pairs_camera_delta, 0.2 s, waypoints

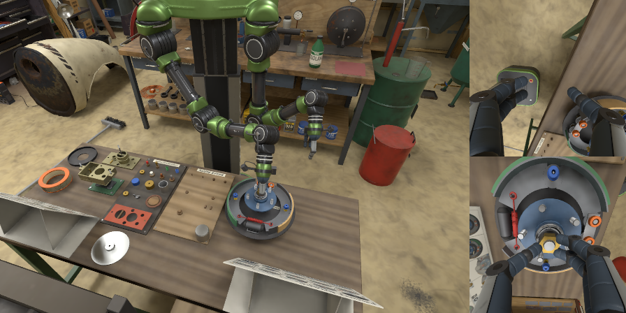R 109 134 1087, 2 73 68, 13 -67 73, 18, tips 0 -17 144, 12 20 146, -12 16 145. L 339 -29 1244, 1 74 68, -4 68 -74, 61, tips 0 40 145, 12 -39 147, -12 -39 147. Base. Camera 998, -1 -73 -68

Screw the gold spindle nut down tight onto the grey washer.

R: position x=-1 y=-3 z=-1 rotation rx=+0.0 ry=+0.1 rz=+0.2 grip=-14 thumb thumb_x=+0 thumb_y=+2 thumb_z=-1 index index_x=+0 index_y=-3 index_z=-1 middle middle_x=+0 middle_y=-1 middle_z=-1 | L: position x=+0 y=+0 z=+0 rotation rx=-0.1 ry=+0.5 rz=+0.0 grip=+1 thumb thumb_x=+0 thumb_y=+0 thumb_z=+0 index index_x=+0 index_y=+0 index_z=+0 middle middle_x=+0 middle_y=-1 middle_z=+0 | base forward=+0 left=+0 turn_left=+0.1
